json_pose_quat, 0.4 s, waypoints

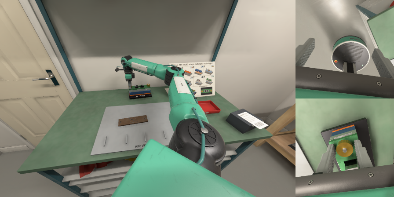R 623 -630 98, -1 0 -100, 61 -80 0, 37. L 671 208 326, 0 0 -100, 0 -100 0, 110. Base. Head -58 36. Camera 102 -76 509, 43 -69 -59, -85 -53 0
{"right": {"position": [0.623, -0.630, 0.098], "rotation": [0.002, -0.948, -0.320, 0.003], "gripper": 0.037}, "left": {"position": [0.671, 0.208, 0.326], "rotation": [0.001, -1.000, -0.001, 0.001], "gripper": 0.110}, "base": [0.000, 0.000, 0.000], "head": [-1.013, 0.623]}

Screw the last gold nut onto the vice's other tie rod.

{"right": {"position": [0.623, -0.630, 0.099], "rotation": [0.002, -0.714, -0.700, 0.004]}, "left": {"position": [0.671, 0.209, 0.326], "rotation": [0.000, -1.000, -0.001, 0.001]}, "base": [0.000, 0.000, 0.001]}
